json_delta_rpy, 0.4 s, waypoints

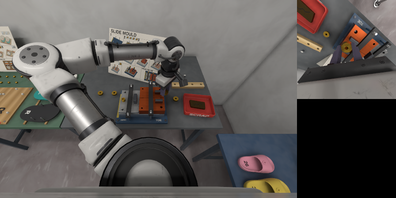R 616 -82 156, 1 0 -100, -74 67 -1, 31. Base. Head 0 54. Camera 243 0 609, 58 0 -81, 0 -100 0

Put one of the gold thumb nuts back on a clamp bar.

{"arm": {"position": {"x": -67.7, "y": 58.2, "z": 23.1}, "rotation": {"roll": 0.1, "pitch": 0.6, "yaw": 30.1}, "grip": 0.00}, "head": {"pan": -0.1, "tilt": 0.0}}
